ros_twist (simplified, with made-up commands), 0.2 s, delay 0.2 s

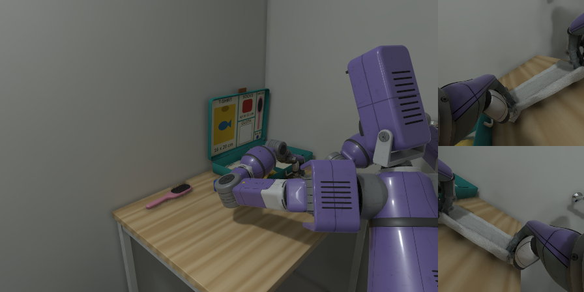R 459 7 38, 23 -8 -97, 72 -66 22, 2, tips 13 43 122, 21 59 125, 4 60 126, -13 54 121. L 584 144 39, 11 -22 -97, -72 65 -23, 1, tips 17 -41 123, 22 -59 126, 3 -57 125, -12 -51 121. Base. Camera -564 406 581, 94 8 -33, 7 -100 -2

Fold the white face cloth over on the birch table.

right_twist: {linear: {x: -0.023, y: 0.021, z: -0.028}, angular: {x: -0.03, y: -0.07, z: 0.00}}
right_gripper: {position: 0.000}
right_thumb: {thumb_x: 0.000, thumb_y: 0.000, thumb_z: 0.000}
right_index: {index_x: 0.000, index_y: 0.000, index_z: 0.000}
right_middle: {middle_x: 0.000, middle_y: 0.000, middle_z: 0.000}
right_ring: {ring_x: 0.000, ring_y: 0.000, ring_z: 0.000}
left_twist: {linear: {x: -0.025, y: 0.020, z: -0.024}, angular: {x: -0.03, y: -0.02, z: 0.00}}
left_gripper: {position: 0.000}
left_thumb: {thumb_x: 0.000, thumb_y: 0.000, thumb_z: 0.000}
left_index: {index_x: 0.000, index_y: 0.000, index_z: 0.000}
left_middle: {middle_x: 0.000, middle_y: 0.000, middle_z: 0.000}
left_ring: {ring_x: 0.000, ring_y: 0.000, ring_z: 0.000}
cmd_vel: {linear: {x: 0.000, y: 0.000}, angular: {z: 0.00}}
